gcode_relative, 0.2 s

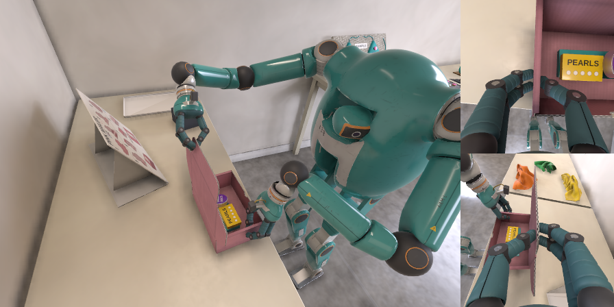R 592 -87 268, 12 82 -55, 97 0 22, 0, tips 0 -8 144, 12 6 146, -12 5 145. L 488 114 57, 43 -2 -90, 0 -100 2, 3, tips 0 9 145, 12 -11 146, -12 -11 146. Base. Camera 721 433 699, -32 -68 -66, -92 39 4

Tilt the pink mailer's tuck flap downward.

T1 G91 G1 X-8.0 Y-0.1 Z-1.2 A0.3 B-8.3 C-0.2 S0.0
T2 G91 G1 X0.0 Y0.0 Z0.0 A0.0 B0.0 C0.0 S0.0
